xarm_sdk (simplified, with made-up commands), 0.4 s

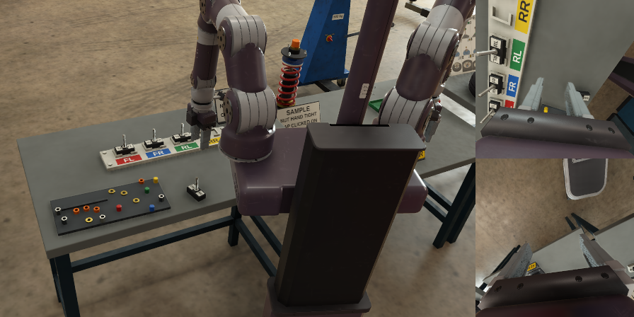R 270 -366 229, 0 0 -100, 0 100 0, 94. L 397 269 118, 0 0 -100, -87 -50 0, 44. Base. Camera -859 378 1013, 78 -15 -60, -12 -99 9
right.set_servo_cartesian([269.8, -365.5, 228.7, -180.0, -0.1, -180.0])
right.set_gripper_position(850)
left.set_servo_cartesian([396.5, 269.3, 118.2, -179.8, 0.0, -59.9])
left.set_gripper_position(396)
base.move(0.0, 0.0, 0.0)

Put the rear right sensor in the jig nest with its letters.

right.set_servo_cartesian([269.5, -366.1, 228.5, -180.0, -0.1, -180.0])
left.set_servo_cartesian([361.2, 272.8, 112.6, -179.9, 0.1, -86.9])
left.set_gripper_position(441)
base.move(0.1, 0.3, 0.0)
